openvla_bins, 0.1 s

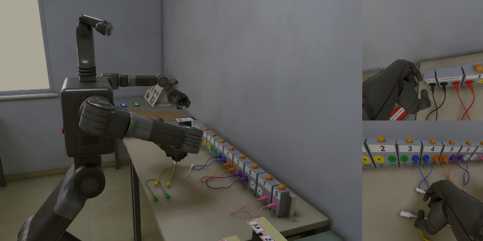R -23 186 1398, 6 72 69, 97 12 -21, 12, tips 17 28 107, 17 66 107, 6 43 74, -10 40 66, -22 39 59. L 17 -67 1743, 19 98 5, -78 18 -60, 12, tips 17 -28 107, 18 -66 107, 6 -44 74, -10 -40 66, -21 -39 60. Base. Camera 652, 1 -95 -30

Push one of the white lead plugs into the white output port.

124 133 132 129 123 125 31 128 128 128 128 128 128 128 128 128 128 128 128 128 128 128 128 128 128 128 128 128 32 128 128 128 128 128 128 128 128 128 128 128 128 128 128 128 128 128 128
